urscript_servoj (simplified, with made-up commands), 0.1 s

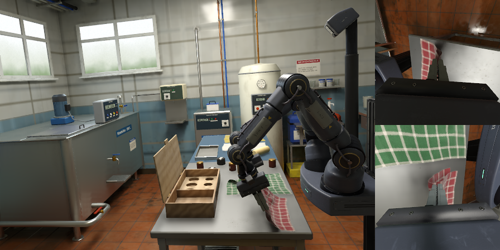R joints 117 -71 125 86 42 81 -86, 379 46 943, -40 0 -92, -92 1 40, 1. L joints -9 37 -28 99 -9 66 -98, 382 304 942, -40 0 -92, 92 -1 -40, 2. Torso joints 561. Base. Camera 468 1398 1433, 16 -98 -15, -99 -15 -8
right: servoj([2.0338, -1.2324, 2.1857, 1.5000, 0.7369, 1.4168, -1.5054])
right: rq_move(252)
left: servoj([-0.1554, 0.6447, -0.4884, 1.7272, -0.1632, 1.1492, -1.7099])
left: rq_move(251)
set_torso([0.561])
set_base([0.000, 0.000, 0.0000])

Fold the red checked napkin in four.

right: servoj([2.1659, -1.3295, 2.2149, 1.3329, 0.7490, 1.4470, -1.5097])
right: rq_move(247)
left: servoj([-0.0981, 0.7969, -0.4503, 1.5570, -0.1274, 1.1840, -1.7199])
left: rq_move(255)
set_base([0.000, 0.000, -0.0001])
